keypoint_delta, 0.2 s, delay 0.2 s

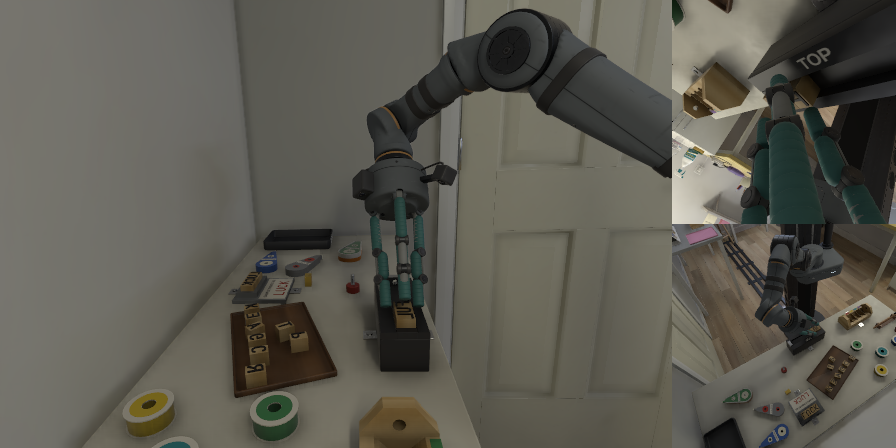R 84 232 495, -4 76 -64, 4 64 76, 37. Base. Camera 320, -1 25 97, 100 4 0

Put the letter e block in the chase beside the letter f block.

R500484502479498499489503505 B500500500
